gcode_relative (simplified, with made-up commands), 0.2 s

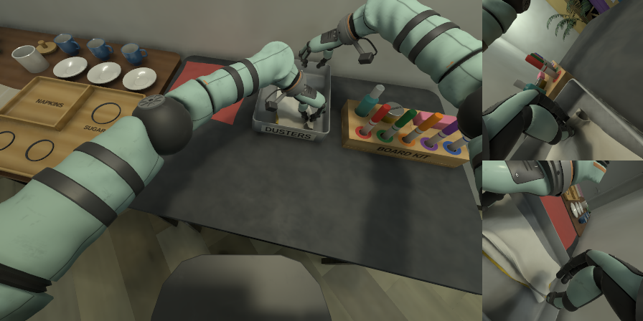R 716 -214 92, 31 -8 -95, 23 97 0, 26, tips 13 20 105, 18 58 105, 4 58 105. L 562 -200 30, 8 -20 -98, 22 96 -17, 2, tips 12 -30 105, 17 -44 105, 3 -46 105. Base. Head 0 49. Camera 183 -2 468, 48 0 -88, 0 -100 0

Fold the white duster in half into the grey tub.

T1 G91 G1 X0.0 Y0.0 Z0.0 A0.0 B0.0 C0.0 S25.6
T2 G91 G1 X-0.6 Y-2.0 Z5.4 A0.0 B0.0 C0.0 S21.3
T2 M100 (thumb) 0.6 1.3 -0.4
T2 M100 (index) 1.3 -2.3 -0.7
T2 M100 (middle) 0.7 -3.7 -0.2
